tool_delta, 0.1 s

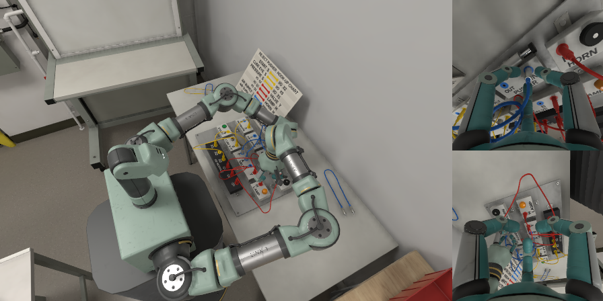R 161 821 456, 0 100 0, -93 0 38, 29, tips 0 -23 132, 19 11 133, -20 11 133. L 238 985 628, -3 100 4, 31 4 -95, 28, tips 0 23 147, 19 -11 146, -19 -10 147. Base. Camera 1044, 0 82 57, 100 0 0

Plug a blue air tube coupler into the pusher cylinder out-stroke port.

R500500500t500500500i500500500m499500500 L500500499500500500502t500501500i501500500m499499500 B500500500
